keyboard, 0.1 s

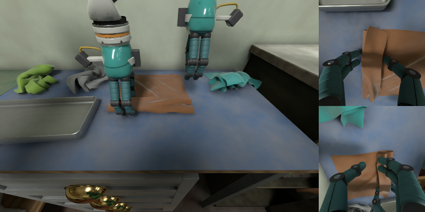R 85 142 295, 0 100 -7, -1 -7 -100, 27, tips 0 -23 145, 12 21 146, -12 21 146. L -81 202 237, 0 100 2, 0 -2 100, 55, tips 0 36 146, 12 -36 147, -12 -35 147. Base. Head 0 43. Camera 1049, 0 68 73, 100 0 0

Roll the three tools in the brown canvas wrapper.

R> r1 w2 e3 l1 z8 L> a1 r11 w1 x7 thumb 0 -5 -1 index 0 4 -1 middle 0 4 -1
